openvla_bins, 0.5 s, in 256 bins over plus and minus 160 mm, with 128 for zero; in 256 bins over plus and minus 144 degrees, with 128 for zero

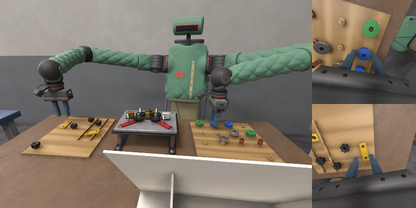R -448 47 715, 1 92 38, -100 2 0, 32. L 278 81 705, 1 92 38, 9 -38 92, 48. Camera 376, -1 -92 -38

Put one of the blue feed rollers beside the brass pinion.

128 128 128 128 128 128 74 128 131 130 128 128 128 18
